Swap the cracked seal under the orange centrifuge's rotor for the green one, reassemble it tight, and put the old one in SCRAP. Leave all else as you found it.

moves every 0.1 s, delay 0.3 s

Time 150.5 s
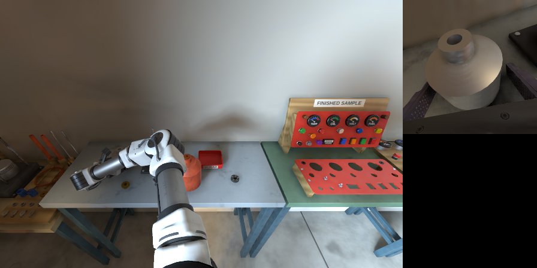C539 R402653388515550585599500483110e474582334

R500500499500500500468
hold
hold
hold
hold
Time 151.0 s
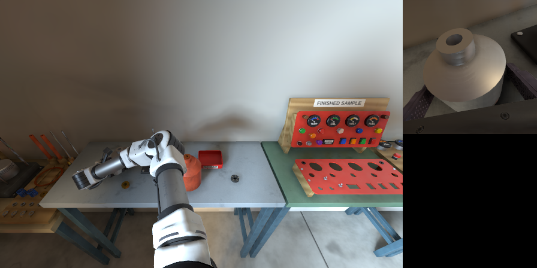C539 R402653390515550585599500483110e474583334

hold
hold
hold
R500493500
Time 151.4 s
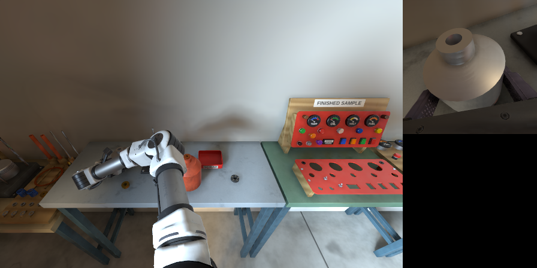C539 R402653389515550585599500483089e474583334

R500483500
R501466501
R503453500
R507444500
R511441500e517461499
R516441500
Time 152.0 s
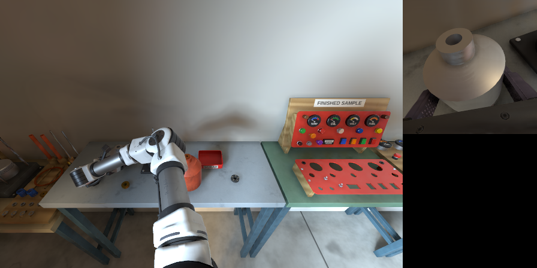C539 R402647389515551585599500483089e475579334

R519443500
R526447500
R531449500
R537453500e542476494
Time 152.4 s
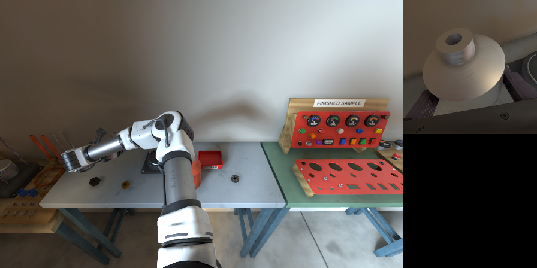C539 R406625389514550585599500483089e483565334

R542457499e547485494
R548465500e553497495
R552472500e555500492
R553484500e553501489
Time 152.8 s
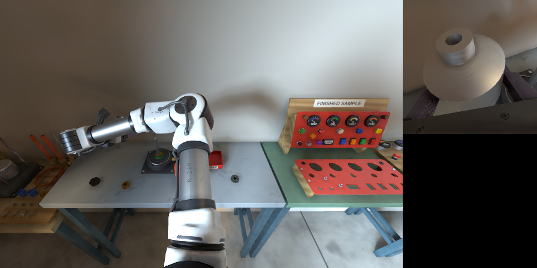C539 R418605389514550585599500484089e497553332

R550494499
R536505499
R520510500
R506509500
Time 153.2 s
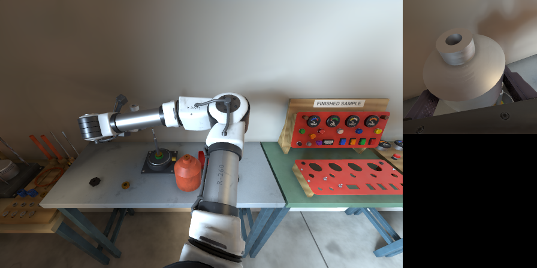C539 R438594389514550585599500484089e518552329

hold
hold
hold
hold
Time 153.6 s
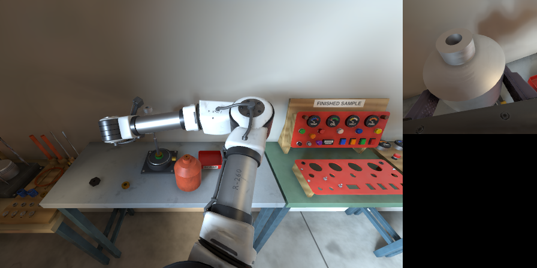C539 R448597389514550585599500483089e528553326

R500504500
R500508500
R500511500
R500513499
R500517499
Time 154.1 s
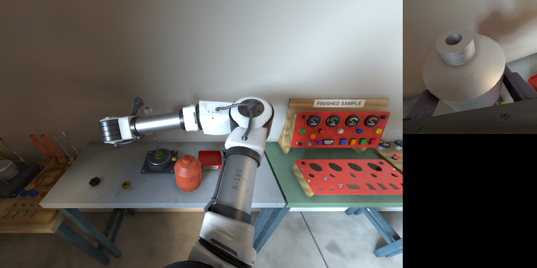C539 R448597389515550585599500483089e528553326

R500522499
R500524500
R500522500
R500520499
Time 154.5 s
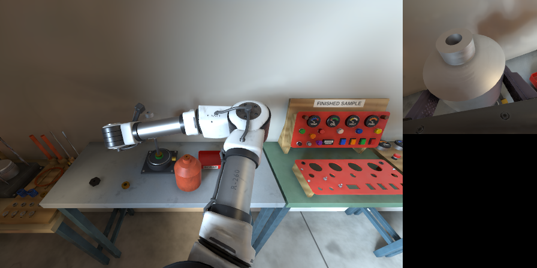C539 R448603389515550585599500483089e527556327

R500519499
R500521499e497508503
R500528501
R500531500
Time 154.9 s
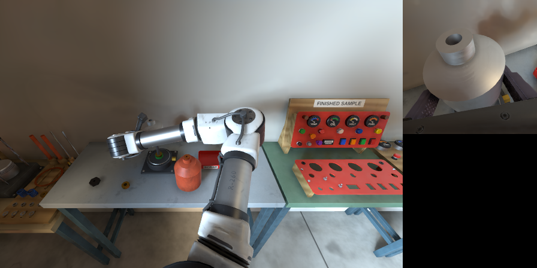C539 R448612389515550585599500483089e526561329

R500534499
R500534499
R500530500
R500522500
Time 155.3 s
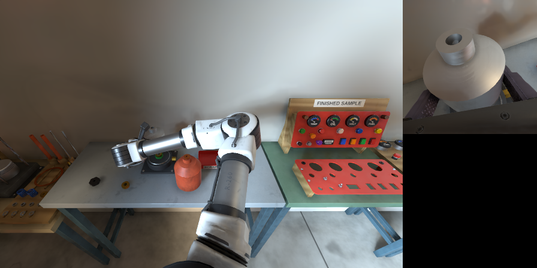C539 R448622389515550585599500483089e525566331

R500516499
R500511499
R500508499e498502501
hold
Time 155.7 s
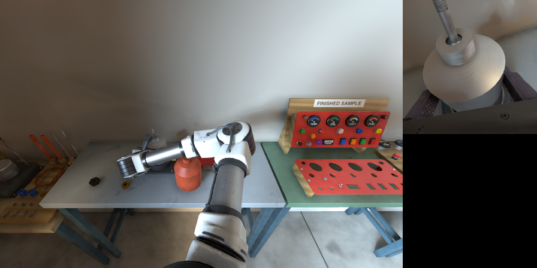C539 R448635389515550585599500483089e524574332

hold
R500502500
hold
hold
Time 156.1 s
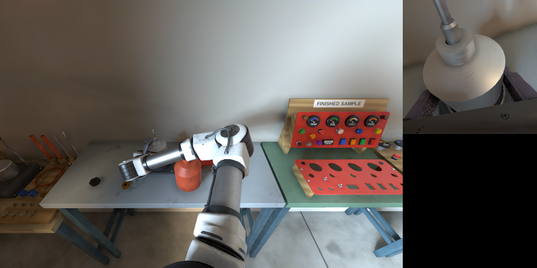C539 R448639389515550586599500483089e523575333

R500501500
R500500500499500500521
hold
R500500500500500500500
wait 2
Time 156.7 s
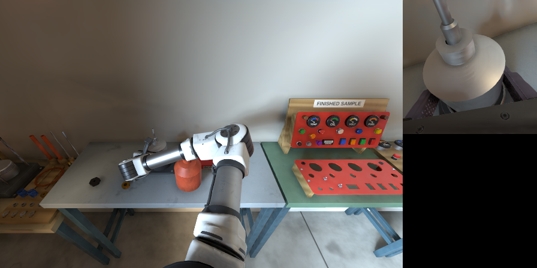C539 R448639389515550585599500483089e523575333

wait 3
R499496494
R497491485
R495483472
R492478461499498500460e497481499
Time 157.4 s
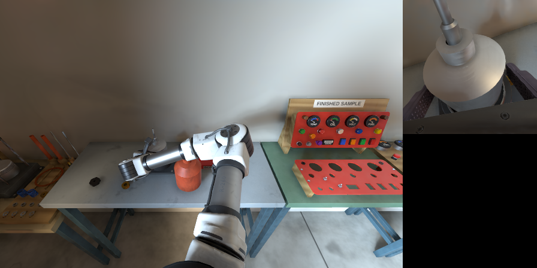C539 R448639389515550585599500483110e523575333

R485480455494490500460e503475496
R478485455488481501460e513476492
R473496460480470499500e526482487
R470504465475462497460e531484484
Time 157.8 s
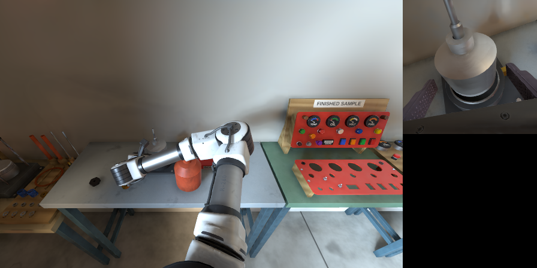C539 R446633379514550585599500484110e522572332

R468512471473457493473
R468516476474456490500
R469520482476456486500
R471522485478455483500
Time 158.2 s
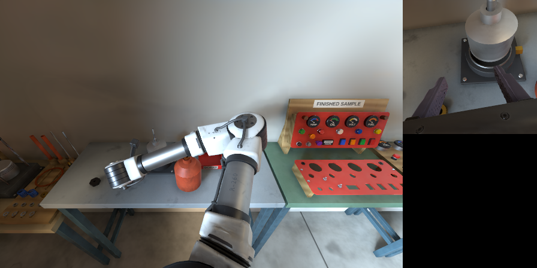C539 R436630363486569571598498521070e530563328

R475524489481455480500e463510516
R480525492484456478500e452520519
R484524496489460478500
R487522498493464480500
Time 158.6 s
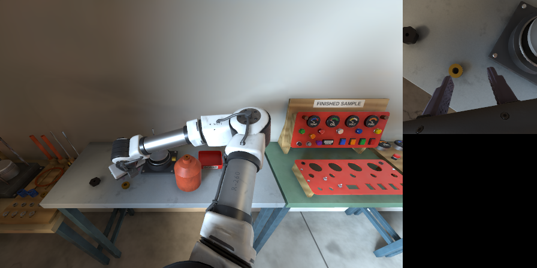C539 R424638355471591530568498573054e527560328

R492519500497474485500
R495514500499485491500
R499508501500494496500
hold
